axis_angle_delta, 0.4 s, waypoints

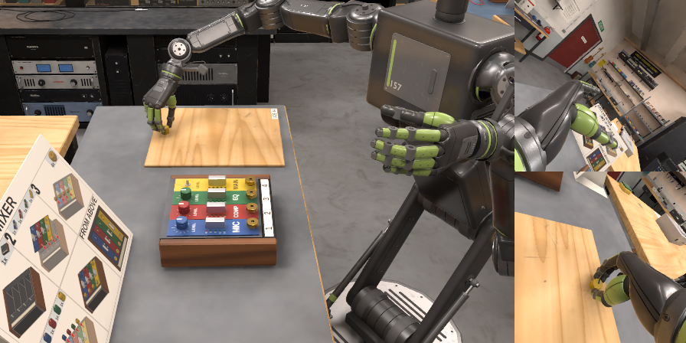R 467 -565 32, -1 2 -100, 93 36 0, 18, tips 15 29 124, 24 62 125, 6 62 125, -10 40 66, -21 40 59. L 469 254 419, 63 -77 9, -76 -64 -13, 96, tips 15 12 123, 21 -106 124, 4 -106 125, -13 -107 122, -28 -104 102. Base. Camera 1007 710 782, -47 -69 -55, -83 56 2

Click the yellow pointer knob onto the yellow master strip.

right position: 0.2 0.5 6.5; rotation: -0.58 -0.43 -0.69 1.0; gripper: 0.2; thumb: 0.1 1.1 -0.2; index: 0.0 -0.3 -0.1; middle: 0.0 -0.5 -0.1; ring: 0.0 0.0 -0.6; little: 0.1 0.1 -0.4
left position: 0.0 0.0 0.0; rotation: -0.71 -0.70 0.09 0.1
base: 0.0 0.0 0.0
